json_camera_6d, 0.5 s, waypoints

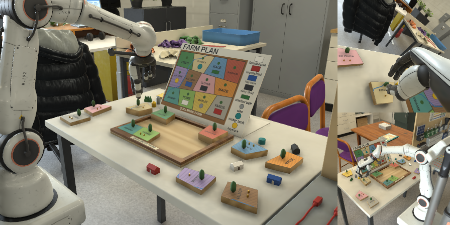R -127 -85 1347, 0 90 43, -14 -43 89, 23, tips 21 44 176, 33 89 178, 9 89 178, -14 57 94, -30 55 85. Base. Camera 1284, -1 -93 -35
{"arm": {"position": [-0.127, -0.085, 1.347], "rotation": [-0.990, 0.065, -0.125, -0.141, -0.428, 0.893], "gripper": 0.023, "thumb": [0.021, 0.044, 0.176], "index": [0.033, 0.089, 0.178], "middle": [0.009, 0.089, 0.178], "ring": [-0.014, 0.057, 0.094], "little": [-0.030, 0.055, 0.085]}, "base": [0.000, 0.000, 0.000]}

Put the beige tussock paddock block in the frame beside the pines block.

{"arm": {"position": [-0.126, -0.050, 1.362], "rotation": [-0.991, 0.062, -0.118, -0.133, -0.438, 0.889], "gripper": 0.023, "thumb": [0.022, 0.044, 0.177], "index": [0.033, 0.089, 0.178], "middle": [0.009, 0.090, 0.178], "ring": [-0.014, 0.057, 0.094], "little": [-0.030, 0.055, 0.085]}, "base": [0.000, 0.000, 0.000]}
